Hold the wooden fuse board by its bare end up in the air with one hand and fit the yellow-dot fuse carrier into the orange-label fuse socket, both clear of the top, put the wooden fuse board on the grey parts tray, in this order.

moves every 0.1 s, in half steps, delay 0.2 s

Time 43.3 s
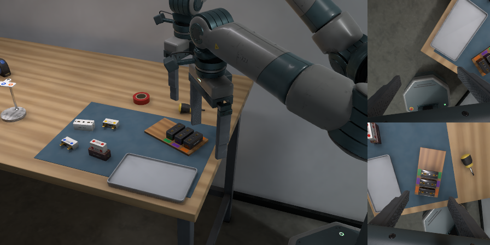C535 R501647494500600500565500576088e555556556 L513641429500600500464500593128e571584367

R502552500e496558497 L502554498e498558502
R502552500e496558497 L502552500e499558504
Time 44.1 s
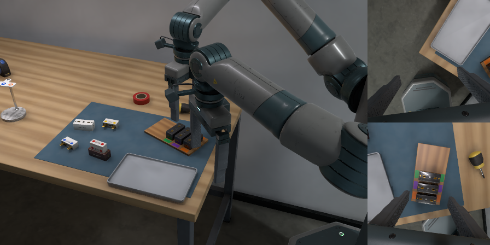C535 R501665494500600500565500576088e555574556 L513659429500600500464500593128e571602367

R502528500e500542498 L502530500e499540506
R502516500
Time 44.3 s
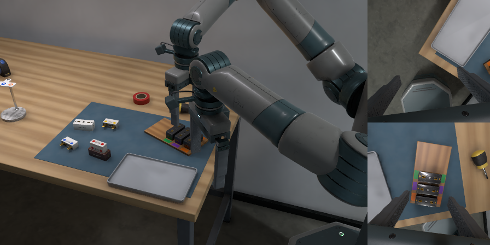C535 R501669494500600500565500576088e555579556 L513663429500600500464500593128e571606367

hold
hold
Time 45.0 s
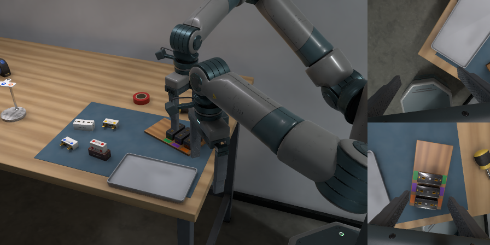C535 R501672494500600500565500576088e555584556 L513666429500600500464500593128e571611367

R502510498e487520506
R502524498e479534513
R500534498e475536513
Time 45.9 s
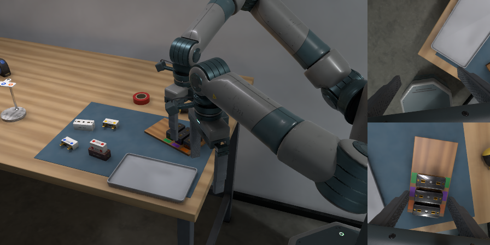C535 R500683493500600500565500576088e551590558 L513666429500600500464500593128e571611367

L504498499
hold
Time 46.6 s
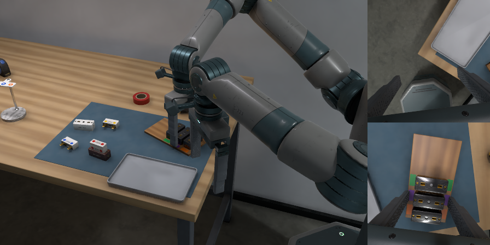C535 R500687493500600499565501576088e550592558 L513666429500600500464500593128e571611367

R502498500500500500490
R502496500500500500490
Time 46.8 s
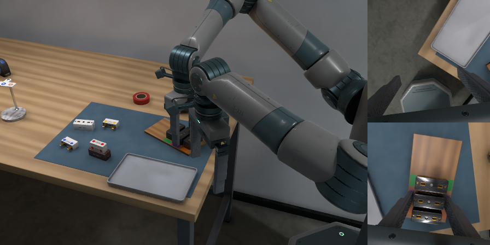C535 R500687493500600499565501576065e550592558 L513666429500600500464500593128e571611367

R504486499500500500490
R504470499
R502444500500498500500
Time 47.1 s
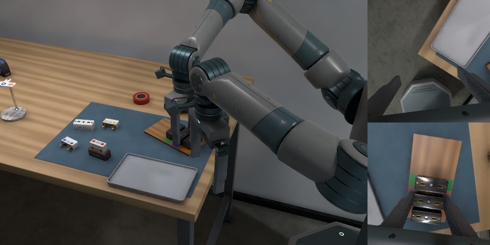C535 R500687493500600499565501576065e550592558 L513666429500600500464500593128e571611367

R502420500500494500500
R500402502500484502500
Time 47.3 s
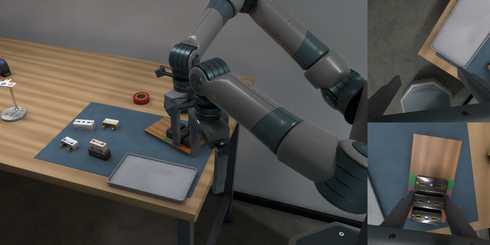C535 R500685494500600499565500576065e550592558 L513666429500600500464500593128e571611367

R501398504500474502500 L502498500502500500477
R497410510502458502500 L499502508506502501500
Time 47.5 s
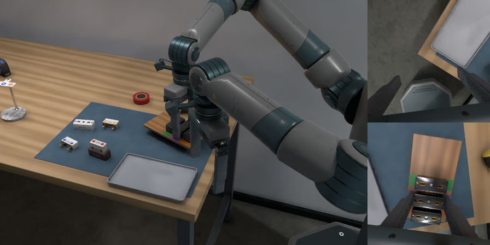C535 R500679494500600499564501577065e552590558 L513666429500600500464500593128e571611367

R496428515502444500500 L497508521514504500469
R494448519502430500500 L491516541527506503500
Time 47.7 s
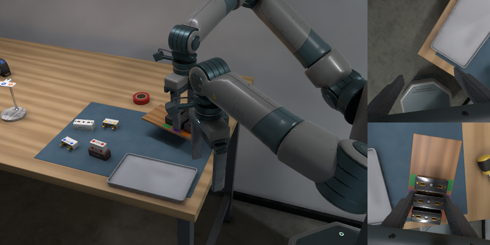C535 R500671494500600499557501582065e554588559 L513666429500600500464500593105e571611367

R495460521500422500500 L484524565541508503478
R495466523500418500500e490528519 L477528588557512505500
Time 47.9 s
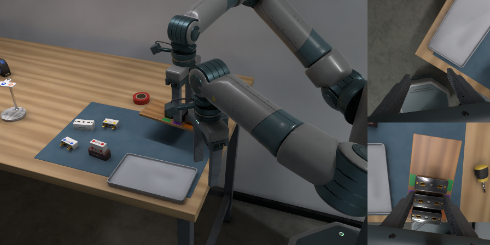C535 R499666495500600499543500590065e555587559 L513666431500600504465496594082e571612367

R495466521500418500500 L473526602569514505484
R495468521502418500500 L469514607578516508500
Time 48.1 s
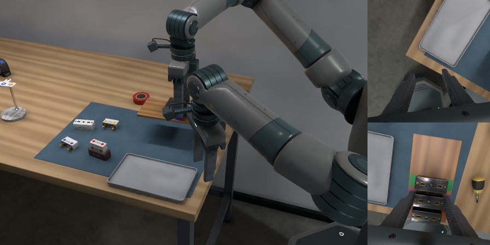C535 R498663497500600499522501598065e555589561 L511669436500599516467485593060e570616365

R495468521502418502500 L467500605582516510487e486626470
R495468521500416502500 L468482595584514514500e491632473
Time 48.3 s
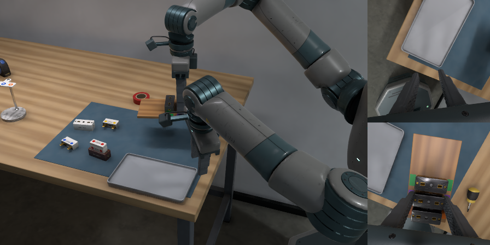C535 R498660499501600499499501600065e554591563 L509671445500594534472467590044e568623363

R495466523500416502500 L468466585585514516500e494636481
R495468523500416500500 L468450568585512516500e500640488
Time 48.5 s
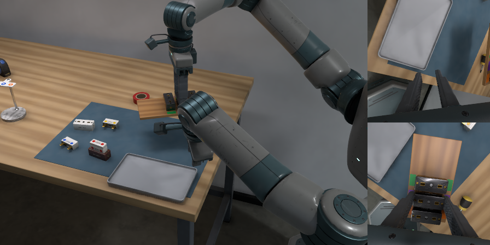C535 R497658501501600500476500597065e554592564 L506671454499584555477447581031e567633360

R495466521500416500500 L466434553587510517500e498636502
R495468521500416500500 L466426533585508518500e505634509
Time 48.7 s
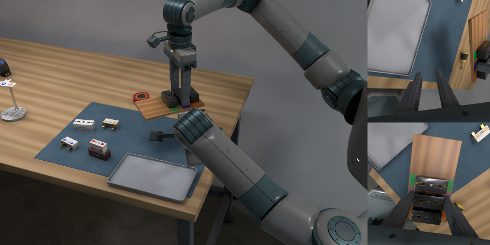C535 R496656503500600499453501588065e554594565 L503669461499569572482429568031e566643358

R495468521500416500500 L468418516583506518500
R495466523500418502500 L472418502575504519500
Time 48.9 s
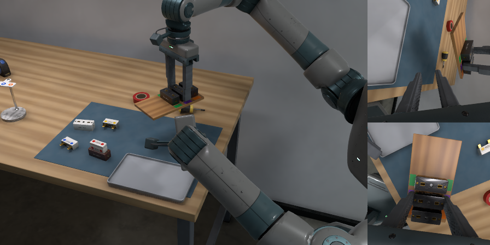C535 R496654505501600500434501575065e554595566 L501664465499550587488414550031e566654358

R495468521500418502500 L475426491566502516500
R496468517500420502500 L482442488550500512500
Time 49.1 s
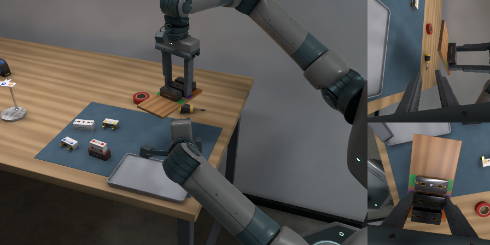C535 R495651506501600499418501557065e553596567 L498657466499530596493405529031e566664359

R495470511500426500500 L489458489535500508500
R497474504502438500500 L495474493521500505500
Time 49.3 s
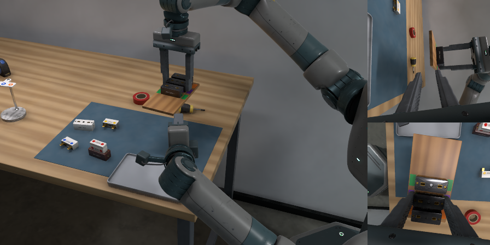C535 R494649508501600499407501537065e553597568 L496652466499512599497401512031e567672361

R498478496502452500500
R501484490500468502500
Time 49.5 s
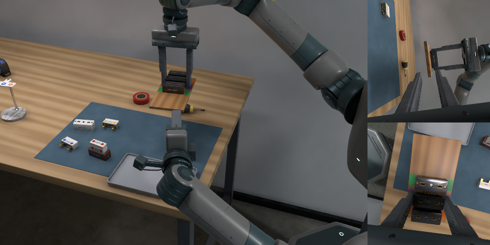C535 R494647509501600500401501517065e553597568 L494649465498503600499400503031e567677363

R500490488500482502500
R503494490e489506493
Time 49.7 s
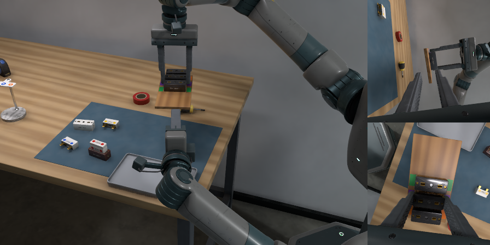C535 R493646509501600500400501504065e553597567 L494648465498501600500400501031e567678364

hold
hold
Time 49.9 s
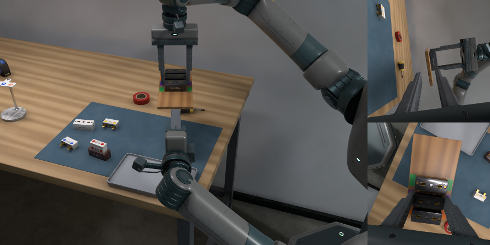C535 R493645508500600500400500499065e552597566 L494648465498500600500400500031e567678364

hold
hold
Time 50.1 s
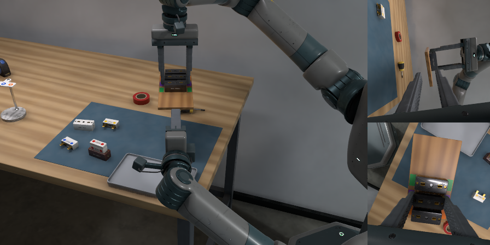C535 R493645508500600501400500498065e552597566 L494648465498500600500400500031e567678364

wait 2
L506496499
L508496497
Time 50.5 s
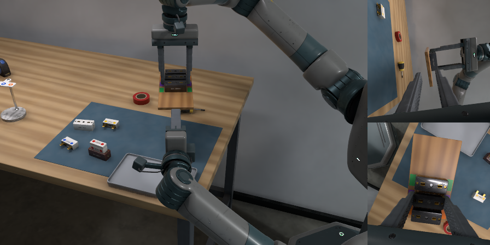C535 R493645508500600500400500498065e552598566 L494648465498500600500400500031e567678364

hold
L506496497
hold
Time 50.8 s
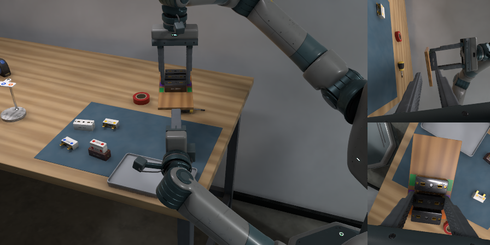C535 R493645508500600500400500498065e552598566 L494648465498500600500400500031e568679364

hold
R503494492 L503496506
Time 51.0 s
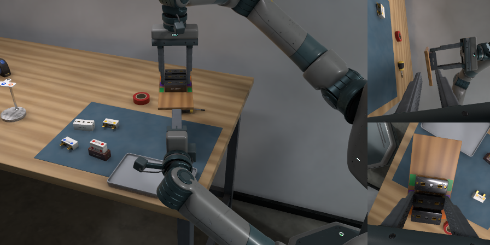C535 R493645508500600500400500498065e552598566 L495647465498500600500400500031e568679364

R504494483 L502498516
R506494469 L502498530
R507494457 L502498544
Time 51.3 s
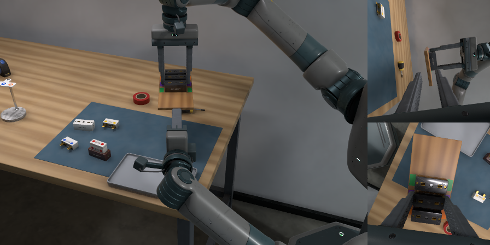C535 R493645507500600500400500498065e552598566 L495647465498500600500400500031e568679364

R508496449 L503498552
R507496445498500500500 L503496556e488492536
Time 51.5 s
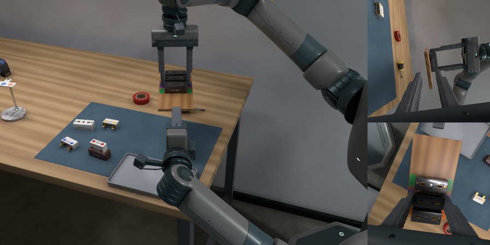C535 R493645505500600501400500498065e551597565 L495647468499500600500400500031e567679365

R506496451 L502496550
R507494457 L503496542
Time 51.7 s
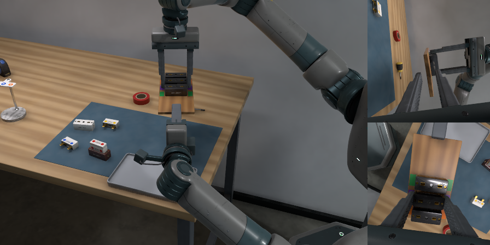C535 R494645500500600501400500498065e550596562 L494648472499500600500400500031e566678368

R504494469 L504498528
R504494481 L504498516
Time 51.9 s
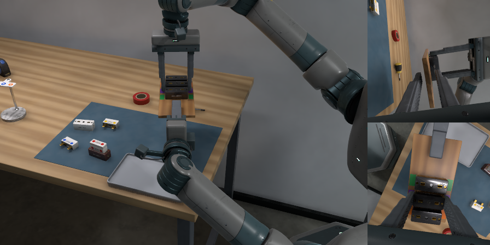C535 R494645497501600500400501498065e549595560 L494647476499500600500400500031e566678370

R505494489 L503498506
L502496504500500500469
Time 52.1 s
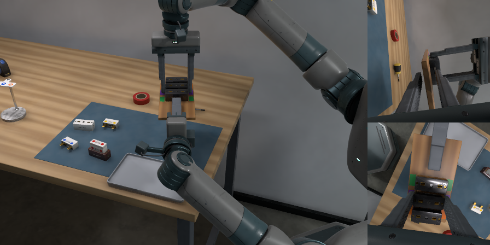C535 R494645494500600500400500498065e549594558 L494647479498500600500400500031e565677372

hold
hold
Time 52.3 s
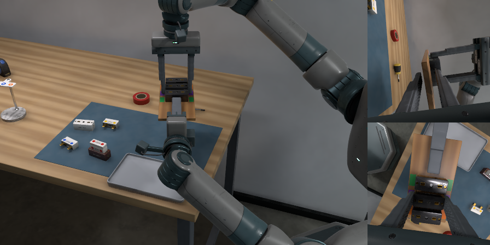C535 R494645493500600500400500498065e548593558 L494647479498500600500400500031e565677372

L504498501
hold
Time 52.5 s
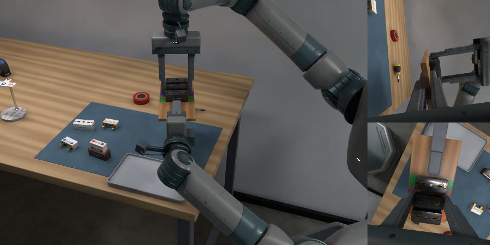C535 R494645493500600500400500499065e548593558 L494647479499500600500400500009e565677373

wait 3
R502498498500500500522
hold
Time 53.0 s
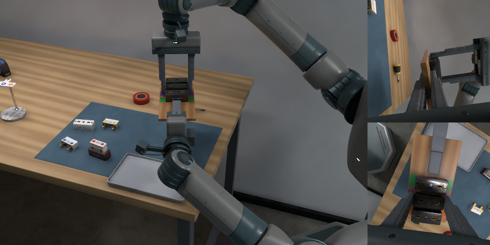C535 R494645493501600500400501498065e548593558 L494647479498500600500400500009e565678373

hold
hold
